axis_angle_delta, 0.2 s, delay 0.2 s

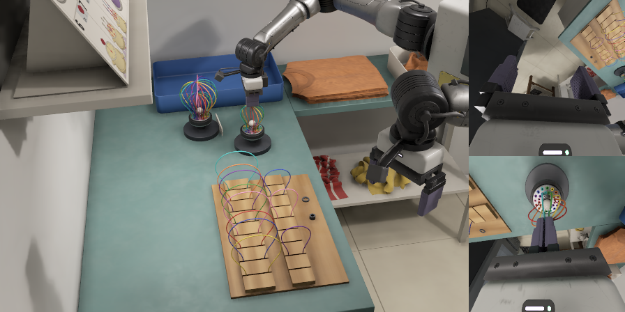R 313 -601 990, 0 0 -100, -48 -88 0, 1. L 620 213 1328, 0 0 -100, 0 -100 0, 94. Base. Camera 1278 666 1976, -46 -65 -60, -80 59 -3

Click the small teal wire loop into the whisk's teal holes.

right position: 0.0 -0.1 -0.3; gripper: 1.3
left position: 0.0 0.0 0.0
